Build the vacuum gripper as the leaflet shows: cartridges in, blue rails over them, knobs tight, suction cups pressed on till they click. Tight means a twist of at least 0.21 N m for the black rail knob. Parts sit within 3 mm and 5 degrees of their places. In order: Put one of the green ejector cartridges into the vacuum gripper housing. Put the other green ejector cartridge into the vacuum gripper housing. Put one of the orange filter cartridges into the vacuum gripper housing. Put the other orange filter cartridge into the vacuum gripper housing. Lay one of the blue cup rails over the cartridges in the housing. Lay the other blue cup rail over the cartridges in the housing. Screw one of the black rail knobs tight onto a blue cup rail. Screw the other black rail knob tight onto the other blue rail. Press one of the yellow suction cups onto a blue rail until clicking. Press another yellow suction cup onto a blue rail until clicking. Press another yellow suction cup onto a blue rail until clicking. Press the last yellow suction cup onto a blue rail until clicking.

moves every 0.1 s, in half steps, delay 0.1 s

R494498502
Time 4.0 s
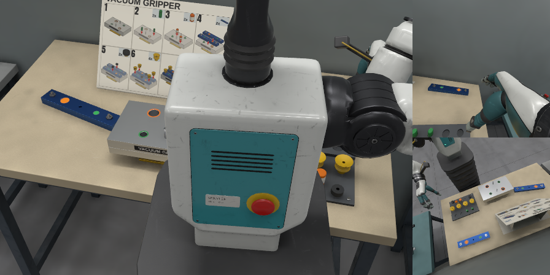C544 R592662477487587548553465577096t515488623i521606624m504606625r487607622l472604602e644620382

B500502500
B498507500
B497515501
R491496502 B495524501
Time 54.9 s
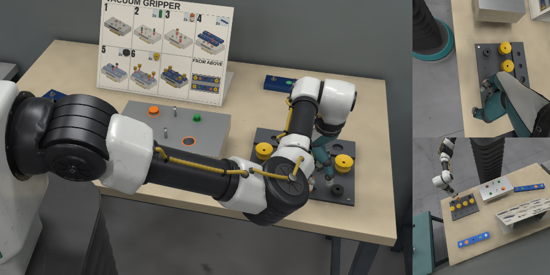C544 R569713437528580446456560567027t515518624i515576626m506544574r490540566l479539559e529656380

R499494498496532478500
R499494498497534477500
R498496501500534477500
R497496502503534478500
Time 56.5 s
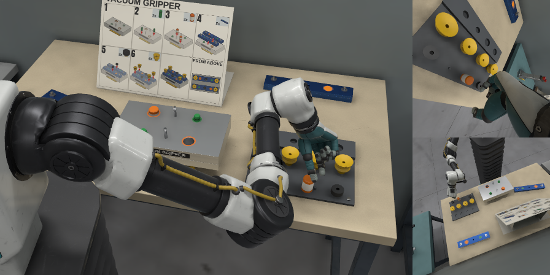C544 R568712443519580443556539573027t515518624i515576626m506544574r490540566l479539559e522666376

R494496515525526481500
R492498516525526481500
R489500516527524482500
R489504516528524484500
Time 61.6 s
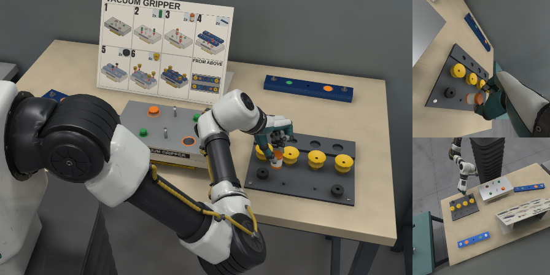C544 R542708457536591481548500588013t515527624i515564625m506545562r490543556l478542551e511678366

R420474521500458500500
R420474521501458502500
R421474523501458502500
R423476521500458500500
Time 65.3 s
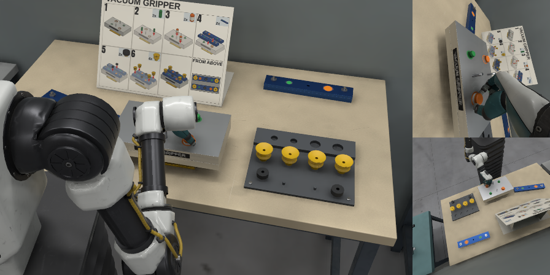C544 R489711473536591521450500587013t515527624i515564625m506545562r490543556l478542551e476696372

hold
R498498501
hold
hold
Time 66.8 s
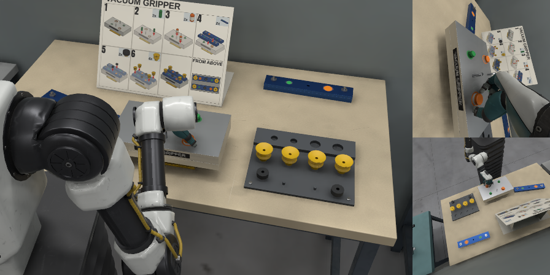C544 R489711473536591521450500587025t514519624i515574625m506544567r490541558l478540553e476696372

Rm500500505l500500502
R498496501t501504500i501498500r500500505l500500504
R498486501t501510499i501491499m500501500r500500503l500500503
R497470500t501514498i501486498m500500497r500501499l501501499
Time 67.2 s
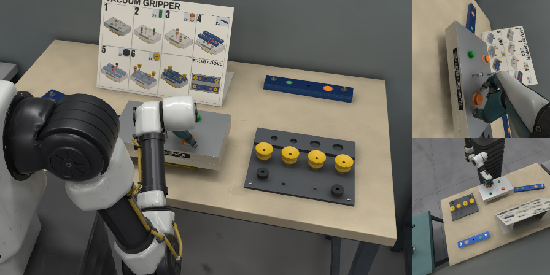C544 R489711473536591521450500587024t515520624i515575625m506543573r490540564l478539558e476696372

R497454500t501513498i501487498r500500497
R497444500t500493501i499505501m500500502r500500502l500500502
R498444501m500500502r500499503l500499503
R498452501m500500502r500500502
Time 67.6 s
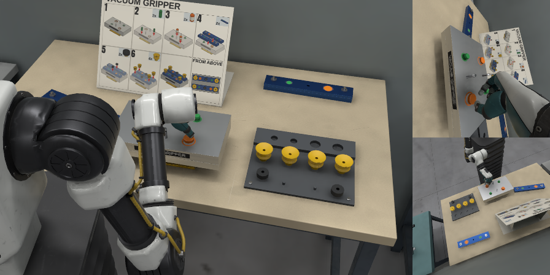C544 R489701473536591521450500587018t515524624i515570625m506543573r490540565l479539559e479695376

R498466501m500500502r500500501
hold
R497492500
hold
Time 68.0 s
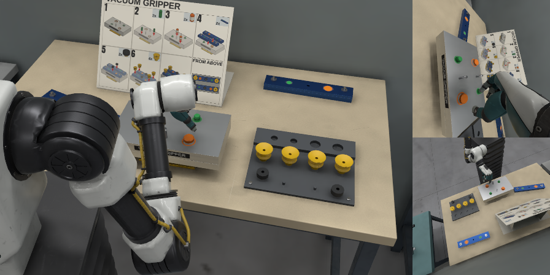C544 R490697473536591521450500587023t515520624i515573625m506543574r490540566l479539559e480695378

hold
hold
B500499505
B500498515
B500497527
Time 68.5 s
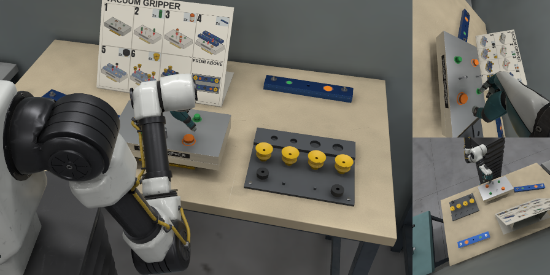C544 R489697474536591521449500586023t515520624i515573625m506543574r490540566l479539559e481695379

B499496537
B499495547
B499494556
B499493564
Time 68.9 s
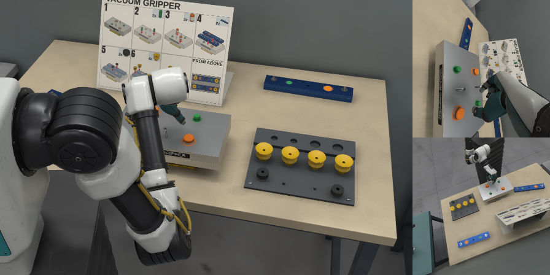C544 R478697482533591525440500580023t515520624i515573625m506543574r490540566l479539559e481695387

B499492572
B499491577
B499491581
B499491583
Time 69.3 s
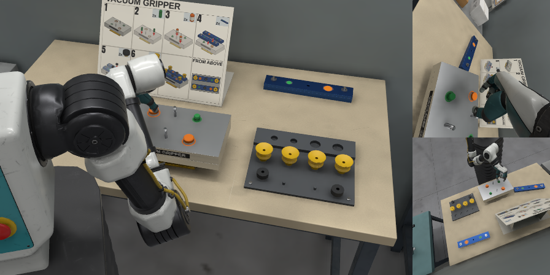C544 R457697492527591531425500566023t515520624i515573625m506543574r490540566l479539559e479695401

B500491584
B500490584
B499491581
B499491578
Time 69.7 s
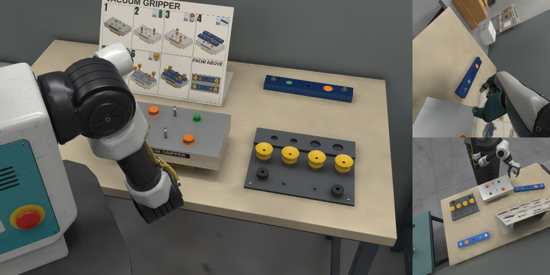C544 R430697499519591537411500546023t515520624i515573625m506543574r490540566l479539559e473695416

B499492573
B499493565
B499494557
B499494549
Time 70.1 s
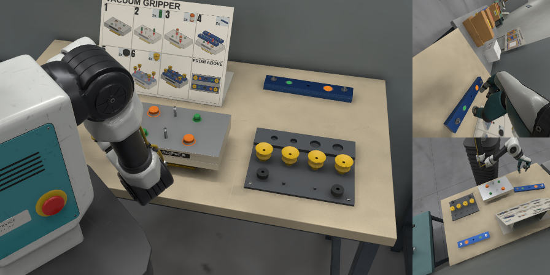C544 R407697500511591540404500527023t515520624i515573625m506543574r490540566l479539559e465695426

B500496538
B500497529
B500498518
hold
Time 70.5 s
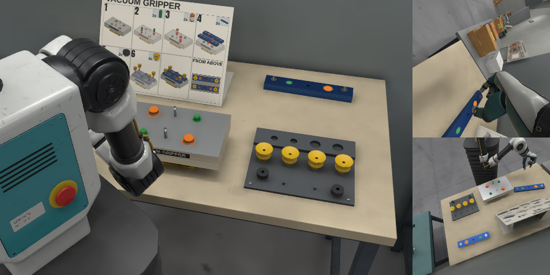C544 R395697498507591541402500517023t515520624i515573625m506543574r490540566l479539559e462695430

hold
hold
hold
hold
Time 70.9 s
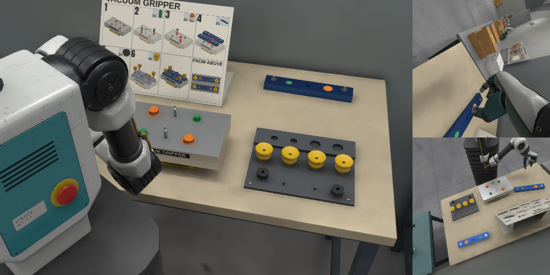C544 R394697498507591541401500517023t515520624i515573625m506543574r490540566l479539559e462695430

Ri500501500
Rt500495501i501506501m499500506
Rt500486502i501517502m499506525
Rt500475500i504525500m498531544
Rt500474498i507523498m502555542
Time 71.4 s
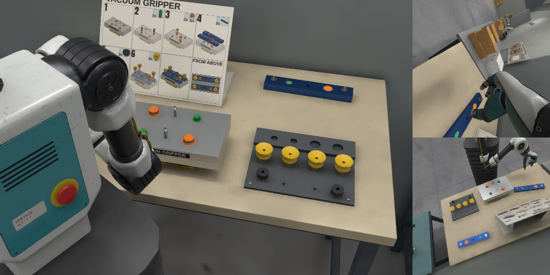C544 R394697498507591541401500517050t515506626i520594627m505549602r490540566l479539559e462695430

Rt500482497i502509498m503549524
Ri503506498m500528505
Ri502503499m500515499
hold
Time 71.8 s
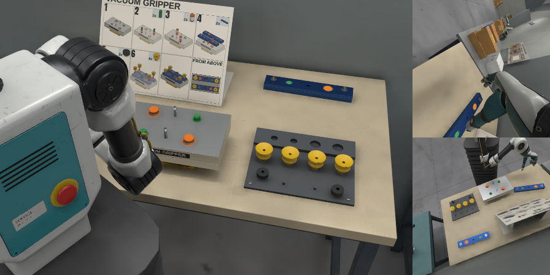C544 R394697498507591541401500517096t515488623i523605624m507600626r490540566l479539559e462695430

Rt500504501i501495501m500495500
R500500503498508504500t500511501i500484501m500488500
R502502509496516508500t500515501i500485501m500488500
R505506516494526512500t500512500i500491500m500495500
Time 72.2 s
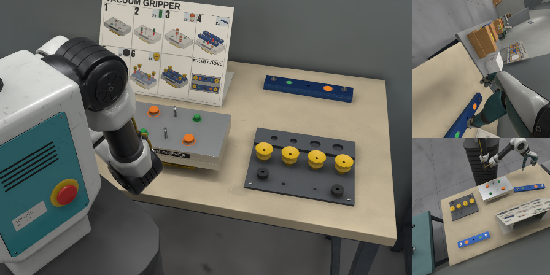C544 R394697499506592539402498521078t515499625i524591625m507593625r490540566l479539559e463694431

R506508521492534516500t500504500i500497500m500495500
R507510522492538519500t500502500i500498500m500498500
R507510522492538519500t500507500i500496500m500495500r500500499l500500499
R507512522493536518500t500503500i500499500m500499500r499500500l500500501
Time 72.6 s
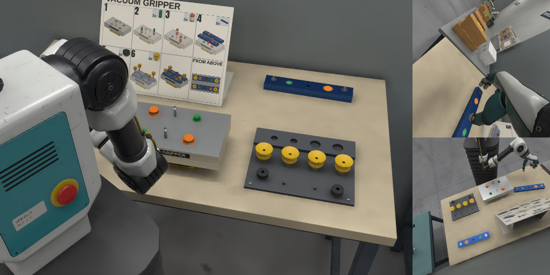C544 R396700504504595532413488547065t515507624i524587625m507588625r490540565l479539559e466694430

R507512522493536518500t500499500i500501500r500500501l500500501
R507512522491538517500t500497500r500500501
R507510522491538517500
R507510522493536518500
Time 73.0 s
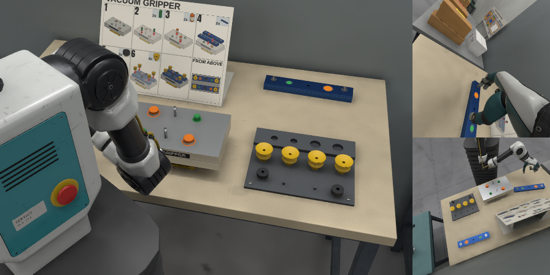C544 R398703508500597526427482566068t515505624i524588625m507588625r490540566l478539560e467694430

R507512522493536518500
R507512522492538519500
R507512522491538517500
R507512522491538517500
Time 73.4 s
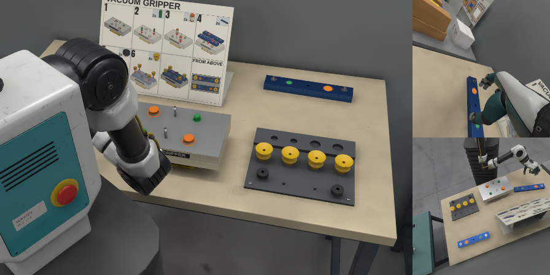C544 R399705512494597521448479583068t515505624i524588625m507588625r490540566l478539560e467694430

R507512522492536516500
R507512522493536518500
R509514521493538518500
R509514521492538519500
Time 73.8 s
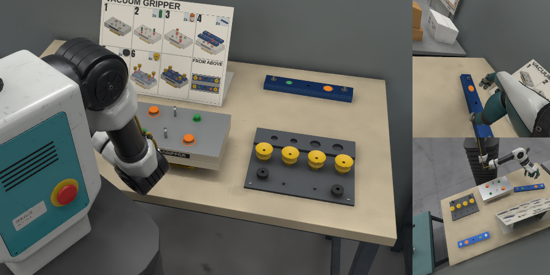C544 R401709517486597518476479595068t515505624i524588625m507588625r490540566l478539560e465694430

R509514521492538519500
R509514521491536517500
R509516521492536516500
R507514522492538516500
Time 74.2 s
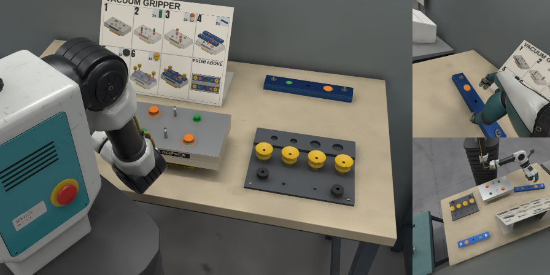C544 R402712521479596516499483599068t515505624i524588625m507588625r490540566l478539560e463694431

R506516521492538519500
R509516521492538519500
R510520520491536517500
R509520521492538516500
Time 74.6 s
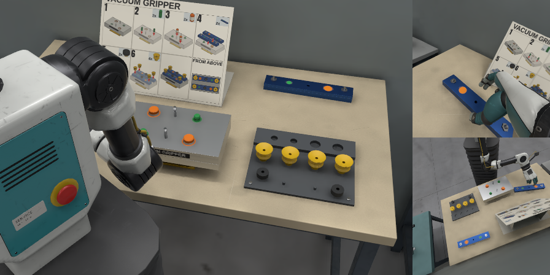C544 R404716526471594517526491596068t515505624i524588625m507588625r490540566l478539560e461694433

R507522520492536516500
R505526516494532515500
R504526512494524512500
R502520506498514507500
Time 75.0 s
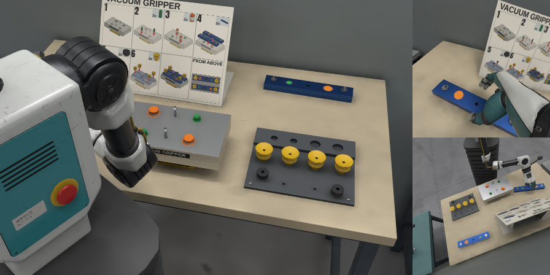C544 R405721529466592519547499588068t515505624i524588625m507588625r490540566l478539560e458693435

R501510502500506503500
hold
hold
hold
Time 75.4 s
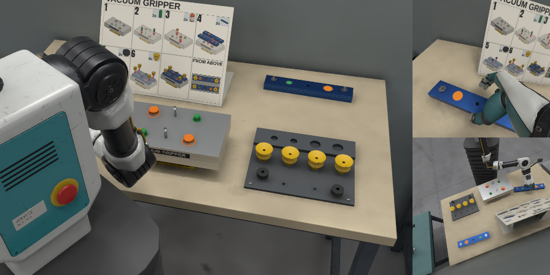C544 R405723530465592520549500587068t515505624i524588625m507588625r490540566l478539560e458693435

R501518494
R501536492t500505500i500495500m500495500
R501548492
R500540497t500505500i500495500m500495500
R499526498t500504500i500495500m500495500
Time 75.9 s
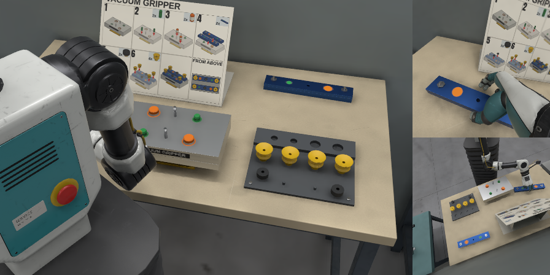C544 R405731529465592520549500587059t515510624i524583625m507584625r490540566l478539560e458694433

R499510498t500504500i500495500m500495500
R499500498t500504500i500495500m500495500
Rt500504500i500495500m500495500
Rt500504500i500495500m500495500
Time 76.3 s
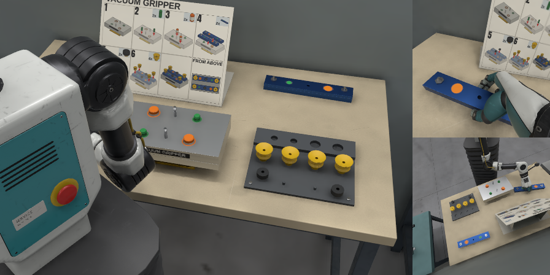C544 R405732529465592520549500587048t515514625i524577626m507578625r490540566l478539560e457694432

Rt500499500i500499500m500495500
Rt500507499i500496499m500497499r500500499l501500499
Rt501517498i499492499m499493498r500500497l501500497
Rt501525495i499489498m499490497
Rt501523495r500500497l501500497
Rt502524495i499487498m500488497r500500497l501500497
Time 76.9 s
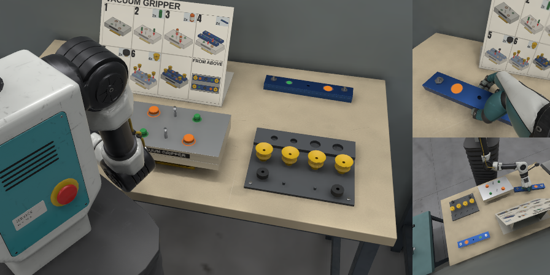C544 R405732529465592520549500587045t515516624i524576625m506576625r490540564l479539557e457694432

Rm500487497r500500497
Rr500500497l500500498
Rm499488497r500500497l500500498
hold
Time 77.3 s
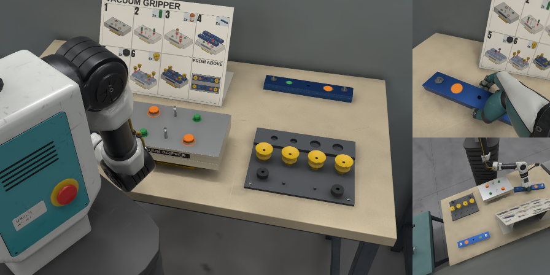C544 R405732529465592520549500587044t515516624i524575626m507576625r490540560l479539554e457694432

R499492498r500501498l500501498
R500480497
R500456490500498500500
R501426479501494502500r500501499l500501499
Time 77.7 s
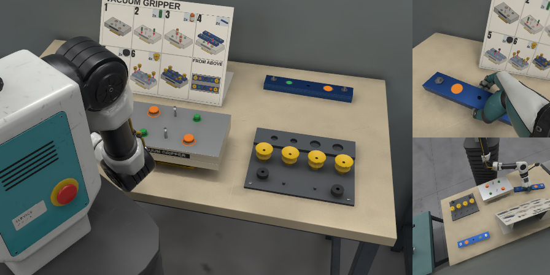C544 R405730529465592519549500587044t514516624i524575626m506576626r490541558l479540552e458694432

R502402463501490502500
R507390450500488500500
R508386441500486500500r499501499l500501499
R507386437500484500500
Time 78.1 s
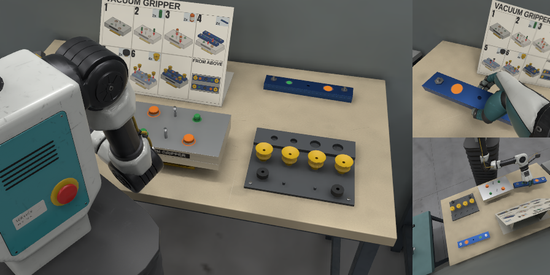C544 R406709519463592517541500591044t514516624i524575626m506576626r490542556l478541551e463694431

R506392435500484500500
R504392436500484500500
R503404442500486500500
R503420452500488500500
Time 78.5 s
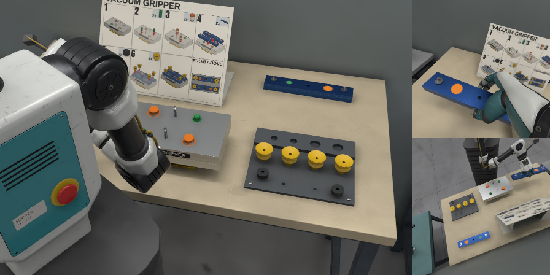C544 R407692509462591514533500594044t514516624i524575626m506576626r490542556l478542551e466694432

R502444466500490500500
R499470483
hold
hold
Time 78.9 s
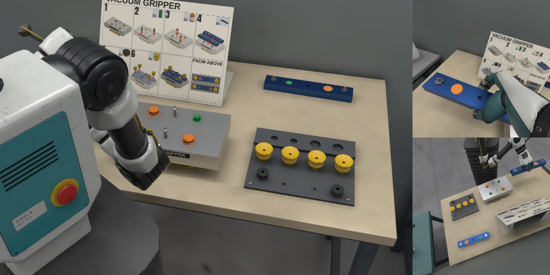C544 R408686504461592512529500596044t514516624i524575626m506576626r490542556l478542551e466693433

hold
hold
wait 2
R496492495
hold
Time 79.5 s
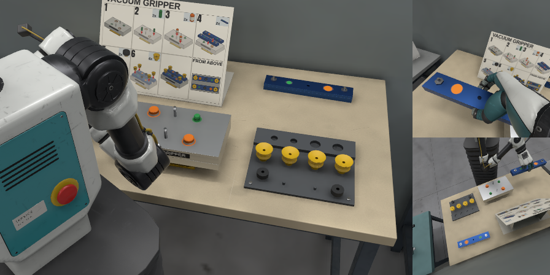C544 R408686504461592512529500596044t514516624i524575626m506576626r490542556l478542551e465693433

R498494497t504524495r500501499
hold
hold
B498496495
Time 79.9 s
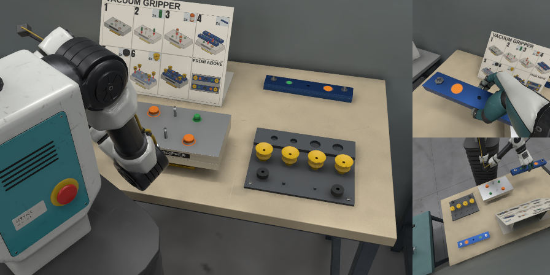C544 R408686504461592512529500596044t515516624i524575626m506576626r490543556l478542550e465694433

B495490486
B491482476
B487476467
B483470459
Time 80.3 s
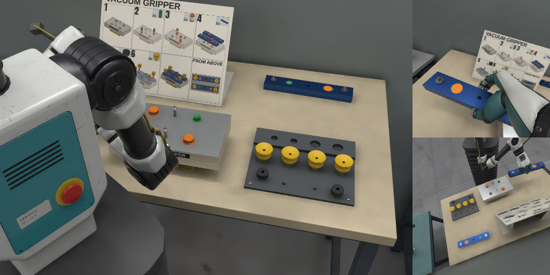C544 R421686508462592514535500594044t516516624i524575626m506575626r490543555l478542550e476693433

B481466453
B480463450
B479462448
R496492495 B480464450
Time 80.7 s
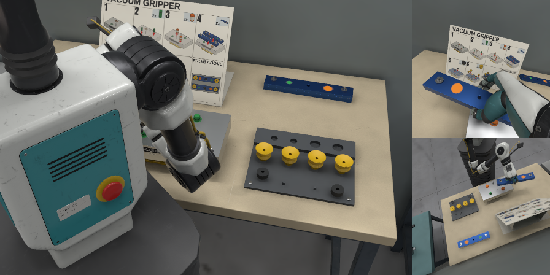C544 R458686512465591519547500588044t515516624i524575626m506575626r490543555l478542550e500693430

B481466452
B483470458
B486475465
B490481474
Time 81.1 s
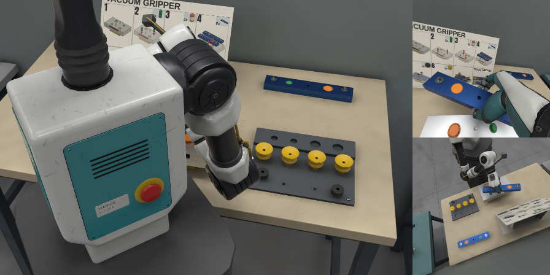C544 R491686511467591524559500581044t515516624i524575626m506575626r490543555l478542550e519694425

B494488484
hold
hold
hold
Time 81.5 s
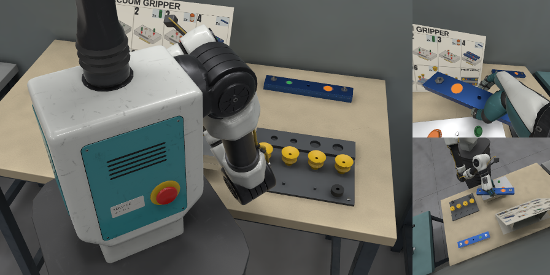C544 R495686510468591525560500580044t515516624i524575626m506575626r490543555l478542550e523694423

hold
hold
hold
hold
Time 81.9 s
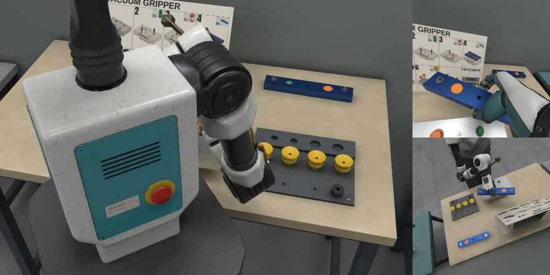C544 R495686510468592524560500580044t515516624i524575626m506575626r490543555l478542550e524693423

hold
hold
R487500490500492500500
R477506480500480500500
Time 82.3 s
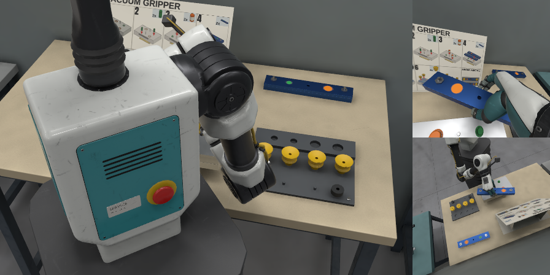C544 R494687510467592523558500582044t516516624i524575626m506575626r490543555l478542550e524694423

R464514470500470500500
R458518464500464500500
R451526462500460500500t501524495i498487497m500488496
R452530464500460500500
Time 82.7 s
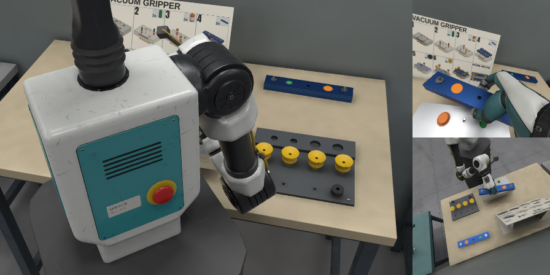C544 R487691504463592516539500592044t515516624i523575626m506575626r490543555l478542550e523695415

R458532469500466500500
R469530476500476500500
R482522486500486500500
R492510493
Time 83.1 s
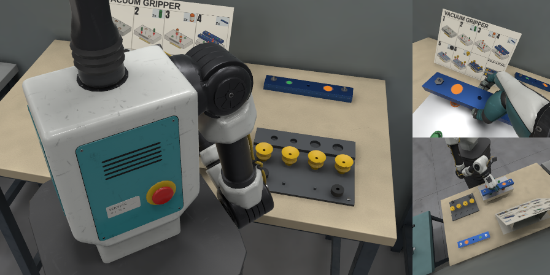C544 R480698499461592509522500598044t514516624i523575625m506575625r490543555l478542550e521696408

hold
R499494498
hold
hold
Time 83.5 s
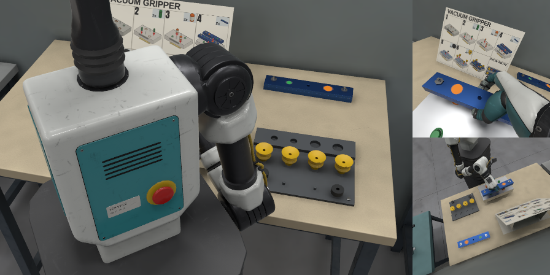C544 R481699499461592509522500598044t514516624i523575625m506575625r490543555l478542550e522696407

Rt504524495
R499494498
hold
hold
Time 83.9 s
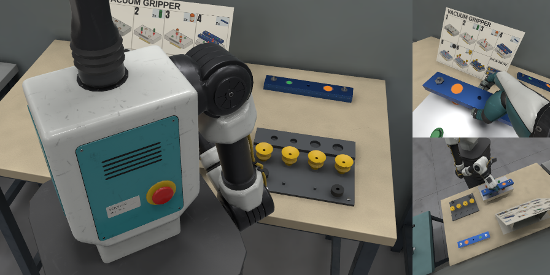C544 R481699499461592509522500598044t515516624i523575625m506575625r490543555l478542550e522696407

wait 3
R498498497502500499500
R498502497
R498508497502500499500
R498508497
